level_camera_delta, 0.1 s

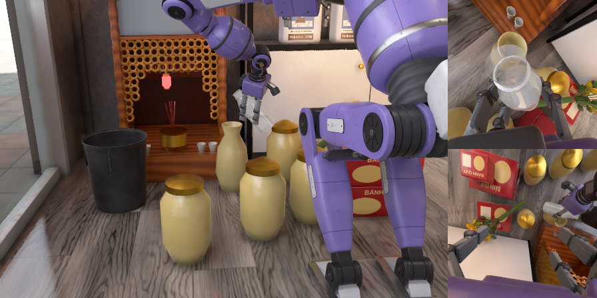R 306 89 1659, 0 100 0, -100 0 -9, 128. L 106 396 1591, -6 89 45, 41 -39 82, 63. Camera 740, 0 32 95, 100 1 0

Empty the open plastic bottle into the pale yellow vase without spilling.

R500500500 L510511514505514488491
